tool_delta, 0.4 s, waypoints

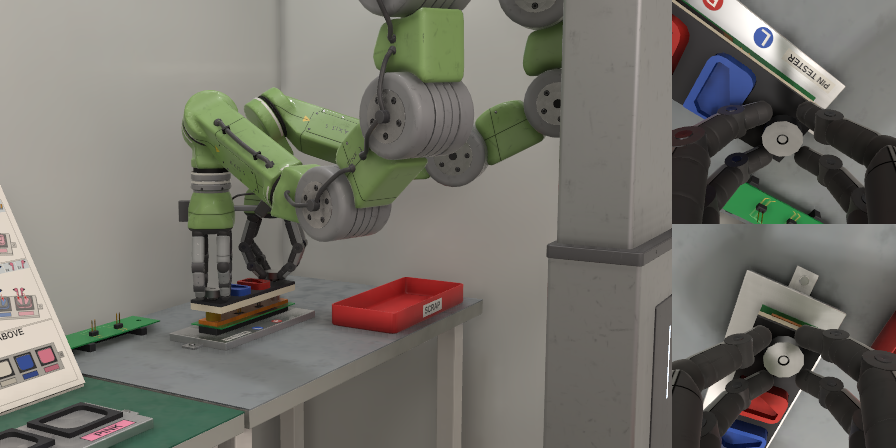R -104 324 1636, 0 100 0, 99 0 -12, 16, tips 19 -16 147, 18 16 146, -18 16 147, -18 -16 146. L -188 325 1501, 0 100 0, 5 0 -100, 16, tips 19 16 147, 18 -16 147, -18 -16 147, -18 16 146. Base. Camera 407, 0 15 99, 100 0 0

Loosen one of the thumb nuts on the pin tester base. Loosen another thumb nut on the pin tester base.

R500500500500500612500t500500500i500501500m500501500r500500501 L500499500500500612501t500500500i500500500m500500500r500500500 B500500500
